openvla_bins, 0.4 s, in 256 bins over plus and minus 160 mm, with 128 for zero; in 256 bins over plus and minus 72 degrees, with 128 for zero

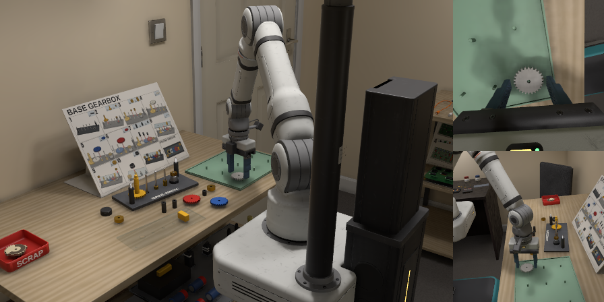R 41 69 1744, 1 93 37, 69 26 -68, 63. Base. Camera 1511, 0 -93 -37

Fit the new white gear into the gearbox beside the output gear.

128 134 130 128 128 128 145 128 128 128
